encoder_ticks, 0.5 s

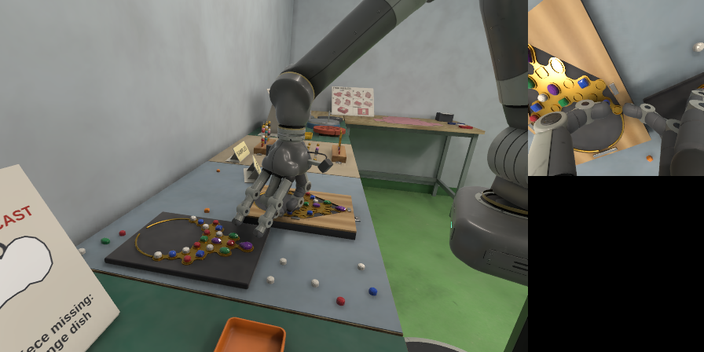R joints -33 21 -11 115 -9 53 -74, 497 192 831, 0 -1 -100, 18 98 -1, 18, tips 0 -21 157, 30 122 159, 0 21 160, -30 124 157. Torso joints 624. Base. Camera 217 746 1134, 50 -80 -33, -84 -54 5
1669,2284,1925,3352,1943,2647,1207,18,0,-21,157,30,122,159,0,21,160,-30,124,157,624,0,0,2048

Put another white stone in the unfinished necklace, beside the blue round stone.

1634,2258,1954,3352,1945,2663,1240,29,0,-27,158,30,125,156,0,24,160,-30,124,157,624,0,0,2048
